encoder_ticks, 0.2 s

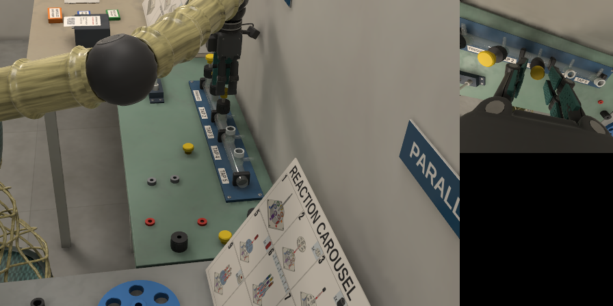R joints 113 21 77 92 -68 -85 60, 742 61 151, 0 0 -100, 14 -99 0, 42. Torso joints 471. Camera 616 -1268 881, 9 81 -58, 100 -7 7
3338,2282,2924,3095,1273,1079,2731,42,471

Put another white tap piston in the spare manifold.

3351,2263,2941,3098,1288,1067,2757,42,472
